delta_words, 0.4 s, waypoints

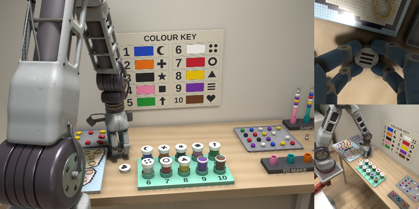R -141 523 845, 0 100 1, -33 0 94, 12, tips 19 -14 146, 18 14 146, -18 13 146, -18 -13 146. Camera 537, -1 39 92, 100 3 0

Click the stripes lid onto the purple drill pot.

R right 11 up 34 near 6 ccw 9 close 12t500511495i500485494m500485494r500515494
